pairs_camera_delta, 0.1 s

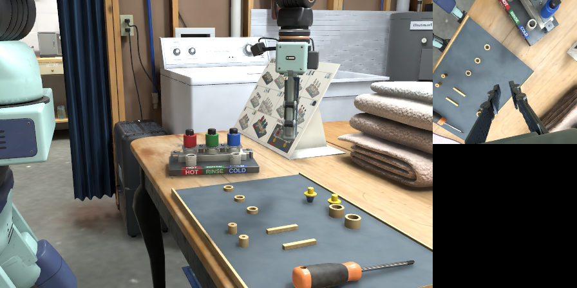R 159 -33 930, 0 97 25, 28 -24 93, 25. Camera 1112, 0 -97 -25

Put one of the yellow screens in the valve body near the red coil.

position x=+24 y=+27 z=-37 rotation rx=-0.5 ry=-1.5 rz=-0.4
